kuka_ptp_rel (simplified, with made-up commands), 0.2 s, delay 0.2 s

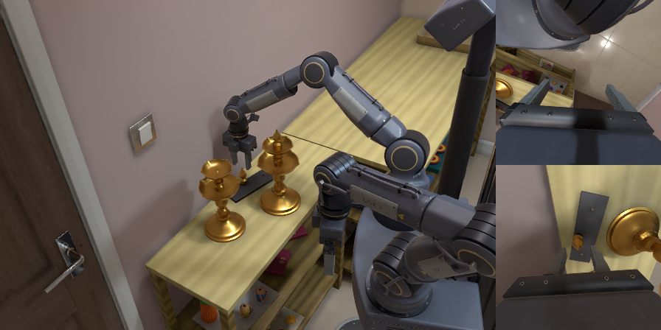R joints 10 52 -5 67 -19 58 -73, 590 -329 884, 0 0 -100, -94 34 0, 46. L joints -34 -20 -5 128 -19 83 34, 221 199 1102, 0 0 -100, 0 100 0, 110. Torso joints 540. Base. Camera 156 971 1970, 24 -74 -62, -97 -24 -7

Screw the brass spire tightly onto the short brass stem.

R: PTP_REL {A1 0.75, A2 2.56, A3 -0.14, A4 -0.16, A5 -0.25, A6 -2.54, A7 0.19}
